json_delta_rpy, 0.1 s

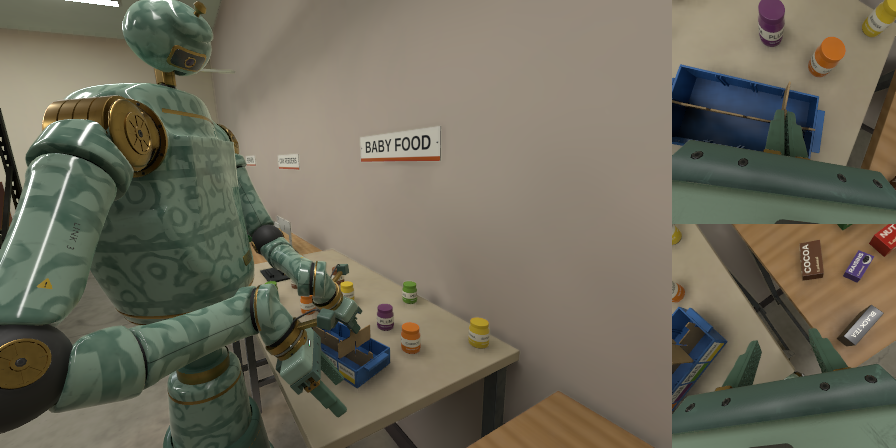R 338 -234 977, 58 2 -82, 2 -100 -1, 64. L 388 8 958, 43 39 -82, 67 -75 0, 2. Base. Camera 346 -719 1388, 2 98 -21, 100 -3 -5

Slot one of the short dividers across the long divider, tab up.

{"left": {"position": {"x": 0.2, "y": -0.1, "z": -6.4}, "grip": 0.00}}
